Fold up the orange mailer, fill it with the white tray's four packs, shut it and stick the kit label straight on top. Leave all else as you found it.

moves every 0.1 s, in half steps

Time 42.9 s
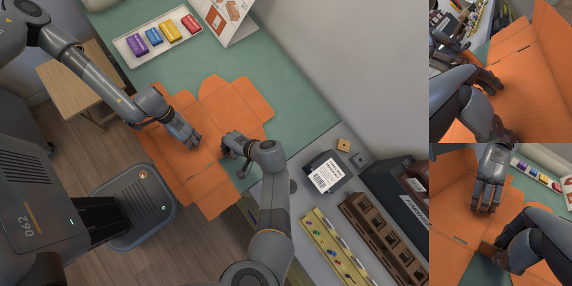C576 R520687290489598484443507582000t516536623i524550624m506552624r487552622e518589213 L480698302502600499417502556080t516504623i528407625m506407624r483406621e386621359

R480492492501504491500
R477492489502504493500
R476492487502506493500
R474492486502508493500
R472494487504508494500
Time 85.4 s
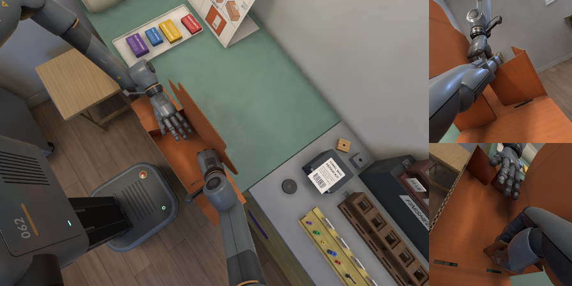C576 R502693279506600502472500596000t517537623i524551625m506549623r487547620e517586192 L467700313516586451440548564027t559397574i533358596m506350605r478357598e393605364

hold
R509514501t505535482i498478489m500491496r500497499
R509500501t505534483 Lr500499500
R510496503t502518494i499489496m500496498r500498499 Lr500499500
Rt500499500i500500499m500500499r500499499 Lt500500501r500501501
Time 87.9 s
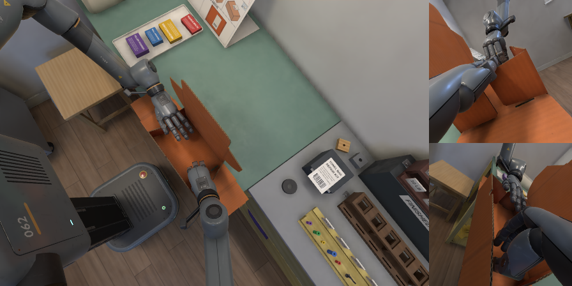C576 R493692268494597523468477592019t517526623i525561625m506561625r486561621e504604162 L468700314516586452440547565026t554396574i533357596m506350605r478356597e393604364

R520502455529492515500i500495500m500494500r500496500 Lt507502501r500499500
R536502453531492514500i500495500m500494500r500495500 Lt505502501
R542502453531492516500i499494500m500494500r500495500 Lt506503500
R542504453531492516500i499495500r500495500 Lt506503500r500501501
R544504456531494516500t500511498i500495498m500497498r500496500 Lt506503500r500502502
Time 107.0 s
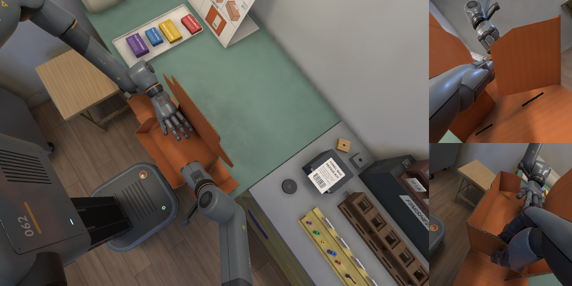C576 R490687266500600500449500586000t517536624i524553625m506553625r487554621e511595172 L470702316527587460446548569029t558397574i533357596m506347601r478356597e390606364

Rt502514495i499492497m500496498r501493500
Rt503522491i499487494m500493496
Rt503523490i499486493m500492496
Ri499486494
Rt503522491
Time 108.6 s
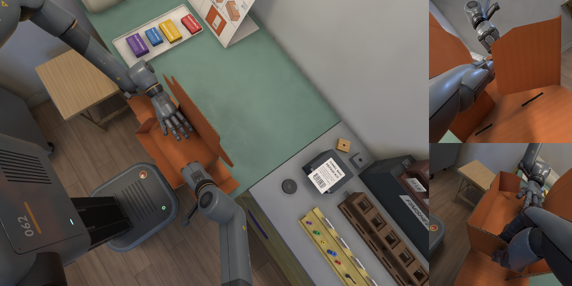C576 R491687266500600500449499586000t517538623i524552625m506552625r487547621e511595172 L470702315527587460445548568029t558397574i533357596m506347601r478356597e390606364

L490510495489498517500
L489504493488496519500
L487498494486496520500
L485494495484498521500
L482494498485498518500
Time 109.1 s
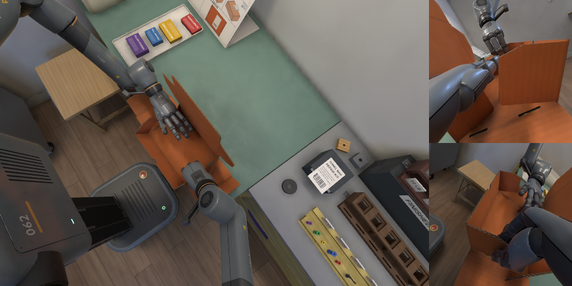C576 R491687267499600500449499586000t517538623i524552625m506552625r487547621e511595172 L467700314516586452437547562029t558397574i533357596m506347601r478356597e391603365

L478494504487498517500
L475494507487498517500
L474494510486498516500r500500501
L472496510486500516500
R501500502498500501500 L474496510488500515500
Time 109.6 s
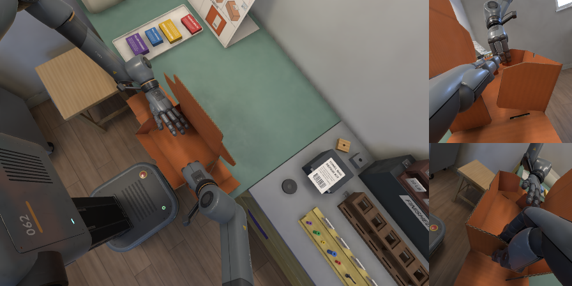C576 R491687267499600500449499586000t517538623i524552625m506552625r487547621e511595172 L461697315505582443430544556029t558397574i533357596m506347601r478356597e392600365

R504504505495498504500 L479498507491498512500r501502502
R507508508493494509500 L485500505r501503503
R510512511491492512500 L491502503497500503500r501502502
R510516511490492514500 Lr500499499
R510518511490492514500 Lr500498498
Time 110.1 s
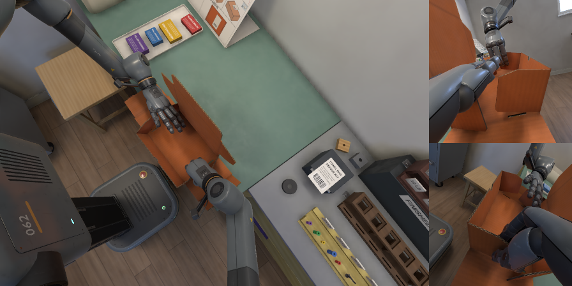C576 R493689269491599494444500583000t516538623i524552625m506553625r487547621e513599177 L458696316502580440428542554029t558397574i533357596m506347601r478358600e391599365

R510520511490492514500 Lr500498498
R510520509490492514500
R506518506491492512500
R503514503496496506500
L496504499
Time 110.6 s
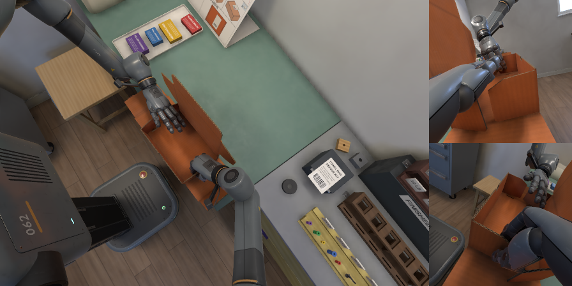C576 R494692271480597485439499579000t516538623i524552625m506553625r487547621e514605185 L458696316502580440428542554029t558397574i533357596m506347601r478356598e391599365

hold
hold
L496506501500500500500r500500499
L496506501501498497500
L496508501506498494500r500499498
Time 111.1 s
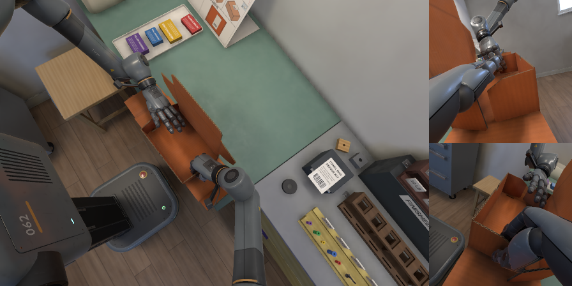C576 R494692271480597485439499579000t516538623i524552625m506553625r487547621e514605185 L458697316504581441428543555029t558397574i533357596m506347601r478356597e390599365

L496510501509498490500r500498497
L499512503510498488500
L498512501510498488500
L500512500510498488500
Rt504521492m500491495 L500514500509498488500
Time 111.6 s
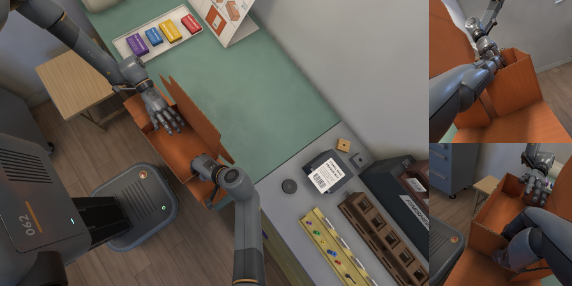C576 R494692271480597485439499579000t516538623i524552625m506553625r487547621e514605185 L459699317515585450433546558029t558397574i533357596m506347601r478354595e386601366

L504514499507498491500
L505514496508498493500
L502514495507500495500
L501516497503500497500
L500516500501502497500
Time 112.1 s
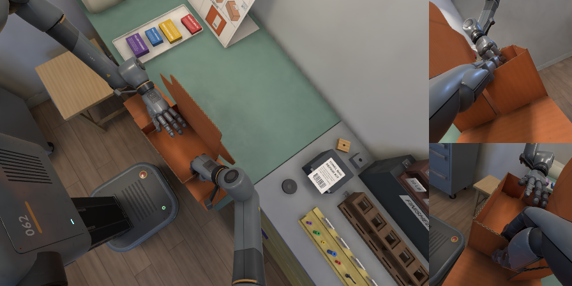C576 R494693271480597485439499579000t517538623i524552625m506553625r487547621e514605185 L462700316520587454436547560028t557396574i533357596m506347601r478354595e384602365

R499502498500504500500 L501516502500504500500t502501500
R499502496500508500500 L503514503501508502500
R498500494501510497500 L508514505501510502500r501500501
R498500494501512497500 L513514508499510503500
R499502496500512500500 L515514512497512503500e543504495
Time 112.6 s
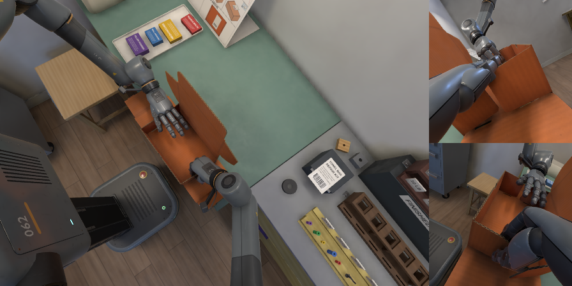C576 R493692269479597487446499584000t517538623i524552625m506553625r487547621e513604182 L465700317518587454442547566029t559397574i533357596m506347601r478354595e389602365

R499504496500512500500 L516514514498512505500r501502503
R501504496500510500500 L515514512498510505500
R501504496500508500500 L509514507498508505500r501501502
R499504496 L504516505498506505500r501501502
R499504498499502498500 Lr501502503
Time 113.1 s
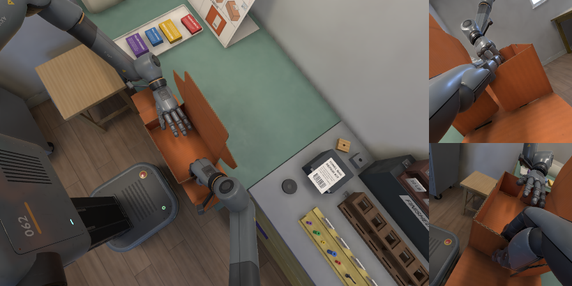C576 R493692268478597489453499588000t517538623i524552625m506552625r487547621e513604179 L468700319514587453448547571029t559397574i533357596m506347601r478356597e397602364

Lr501503504
Lt499500500r501503503
Lr500499498
Lt499499500r500498497
Rt503519492i499487494 L494514502496498506500t499499500r500499498
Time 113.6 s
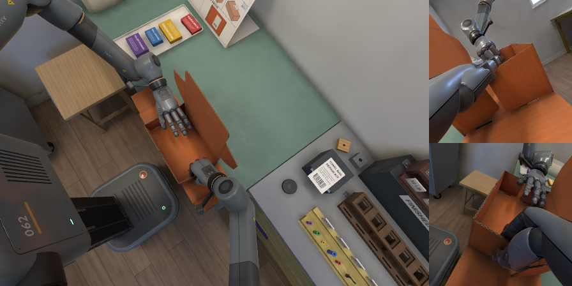C576 R493692268478597489453500588000t517538623i524552625m506552625r487547621e513603179 L468700319514587453448547571028t558397574i533357596m506347601r478356598e397602364

R501504502500502500500t503518493i499488495 L494514500496496506500r500499498
R501504502500504500500 L492512496496494506500t501500500
R499506504502504499500 L490510495497494503500r501500500
R499506504501506497500t503517493i499489495m500492495 L492512496500494500500t499500500
R499504503499506498500 L494514496503496497500
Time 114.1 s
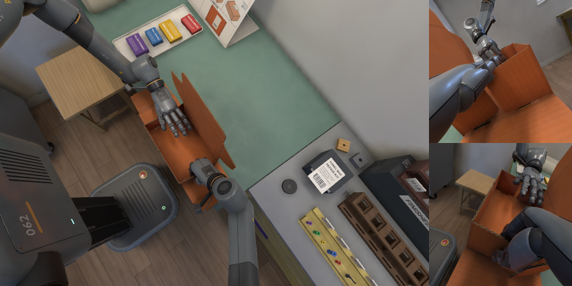C576 R492693269478597490457500590000t516538623i524551624m506552625r487547621e512603178 L468700318518587454445547569028t556396574i533357596m506347601r478357597e394602365

R497504503500506500500t503517494i499490496 L495516498504498494500t501501500
R498502505500506500500i499491496 L498518501505500492500t503501500
L498518501504500494500t503501500
R499500504501502497500 L494518500503500497500
L494518500t504502501
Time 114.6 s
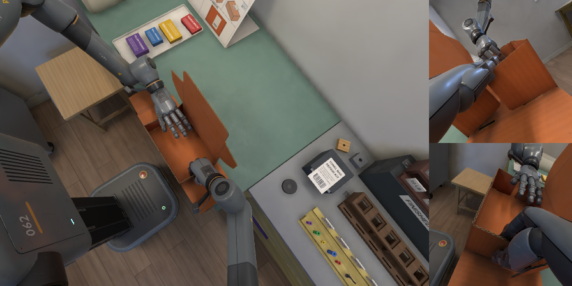C576 R492693270477597491460500592000t516537623i524550624m506553625r487547621e512603178 L469700318522588458447547571028t556396574i533357596m506347601r478357597e392603365

R501500502500502500500 Lr501500501
Lt504502501
Lr500499500
Lr500499499
Lr500498498
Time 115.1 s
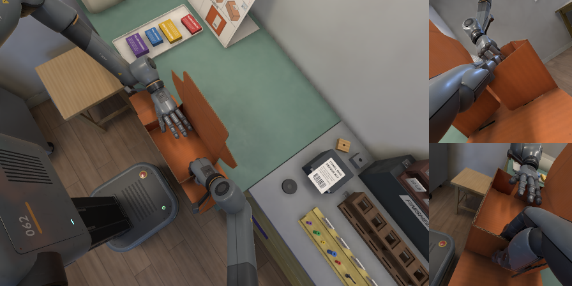C576 R492693270477597491461500592000t516537623i524550624m506553625r487547621e512603178 L469700318522588458447547571029t559397574i533357596m506347601r478356597e392603365

R499498504t505518494i499493497
Lr501500499
Lr501500499
R499500503 Lt500501500r500499498
Lr500499499
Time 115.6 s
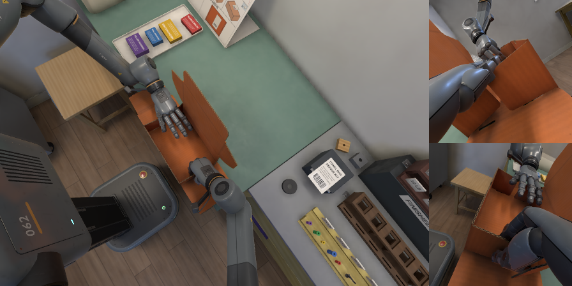C576 R492693270477597491461500592000t516537624i524550624m506553625r487547621e512603178 L469700318522588458447547570028t557397574i533357596m506347601r478355595e392603365

Lt501501500
Lr501501502
Lt505502501r501501502
Rt502509497i500496498m500495497 L492520501501500497500r501501501
Rt500499500i500499500m500499500 L494522502r501500499
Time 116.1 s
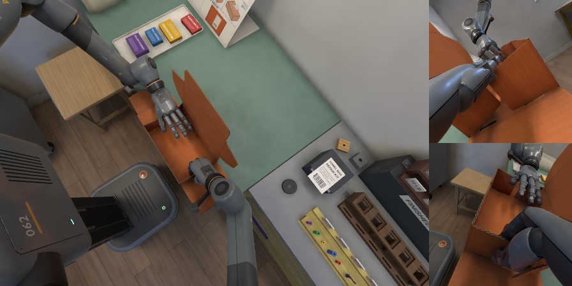C576 R492693270477597491461500592000t516537624i524551624m506554625r487547621e512603178 L469700318522588458447547571029t559397574i533357596m506347601r478355596e392603365

Ri500501500m500501500r500501500 L498524505501500497500t501500500r501501501
Rt500499500i500502500m500502500r500502500 L500526506503500497500
R503492501t501499500i500502500r500503500 L498524507
R503476503t501498500i500503500m500503500r500504500 L496524508r500498497
R505456502502500499500t501492499i501510500m500509499r499511500 L496524506498498501500
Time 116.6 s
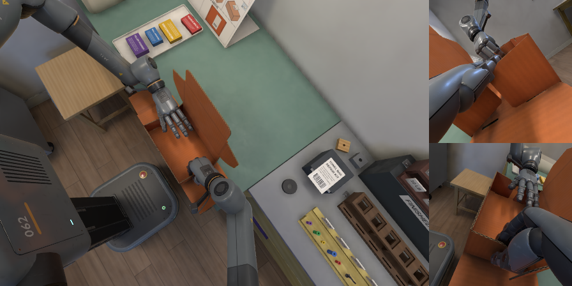C576 R491689270477597491461499592006t516534624i524554624m506557626r487551621e512602178 L470701318525588460449547572029t559397574i533357596m506347601r478358600e392604364

R508434497t500491499i501512500m500511499r499514501 Lr500498496
R504432488508504499500t500498500i501506501m500504500r499509500 Lt500501501r500498495
R499448475517506500500t500496501i501506501m500505500r499509500 Lr500497495
R493468458523508500500t500491500i501509500m500508500r499510499 Lr500498495
R490484448530512500500i501511500m500510500r499510500 Lr500499496
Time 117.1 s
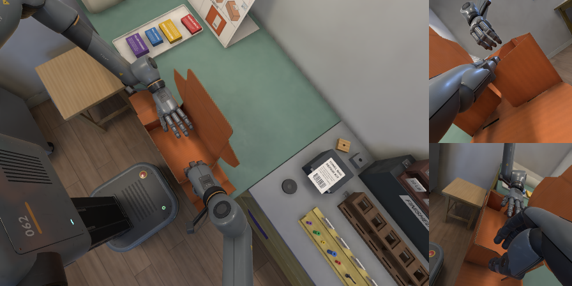C576 R491674263479597507466486593030t516523624i525569625m506570625r485568621e506592164 L471701319525588459449547572028t557397574i533357596m506347601r478355595e392604364

R488492445533512499500t500494500m500507500r499508500 Lt501500500r500497495
R488496443535512498500 Lr501500499
R490500444533512497500 Lt501501500r501500501
R493508445528512496500 Lt501501501r501502503
R494514447526512497500 Lr501501503
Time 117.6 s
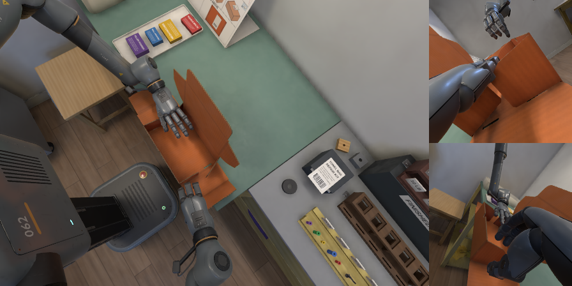C576 R488673248484591538476459588039t516519624i526574625m506575625r485574621e489587144 L470701318525588459449547572028t556396574i533357596m506347601r478355594e392604364

R492524443529512498500 Lr501501503
R492532437531512497500 Lt503501500r501501502
R494536432533514497500 Lr501501502
R494538432533514497500 Lt503501500r501500500
R495540434533514497500 Lt503501500r501499500
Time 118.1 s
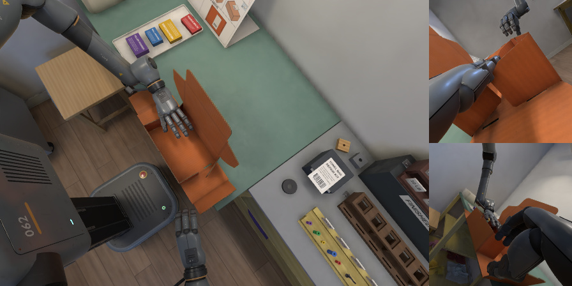C576 R486682230493575566484434574039t516519624i526574625m506575625r485574621e480587138 L470701318525588460449547572029t558397574i533357596m506347601r478355596e392604364

R495546438531514497500t500498500i500502500m500502500r500502500e472558482 Lt504501500r501500500e503514497
R495560451526514497500 Lt504502499r501501502
R499576467521516494500 Lr501502502
R499594479515518495500 Lt502501500r501502502
R502602493511520496500 Lt499499500i500501501r501501502
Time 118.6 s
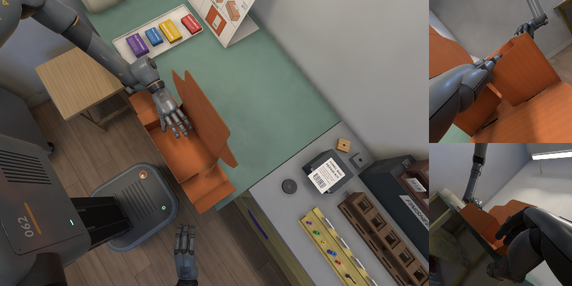C576 R486701220508559581492420559043t516517624i526576625m506576625r485576621e470610135 L470701318525588460449547572030t561398574i533357596m506347601r478357597e392604364

R506598511509516497500 Lt498499500r501501502
R512586528506512498500 Li500501500r501501501
R519562546501504497500 Lt501501500i500500499r501500500
R524536559499496498500 Lr501500500
R526512561496492499500 Lt502501500r501500500
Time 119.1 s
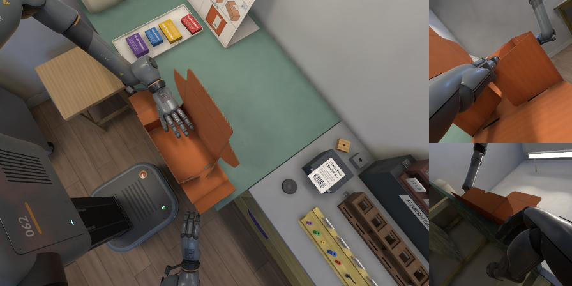C576 R490718231513554583492417555043t516517624i526576625m506576625r485576621e465634145 L471701319525588460449547572027t556396574i533358596m506347601r478356597e393604364

R524500555496490499500 Lt504502501r501500500
R519496542497490499500 Lr501500500
R514496527498494501500 Lr501500500
R507498514 Lr501500500
Lt504501500m500500501r501500500
